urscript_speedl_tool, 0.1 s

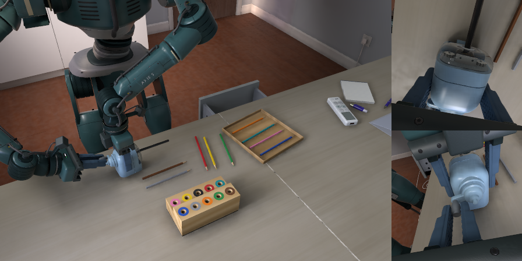R -278 709 694, 76 42 49, 54 1 -84, 14. L -214 714 702, 1 100 0, 54 -1 -84, 61. Base. Camera 762, 0 65 76, 100 0 0

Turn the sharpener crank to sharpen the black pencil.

speedl(in_tool([0.116, 0.085, -0.059, 0.00, 0.00, 0.00]), a=5) # right
rq_move(227) # right
speedl(in_tool([0.000, 0.000, 0.000, 0.00, 0.00, 0.00]), a=5) # left
rq_move(153) # left
set_base([0.000, 0.000, 0.00])
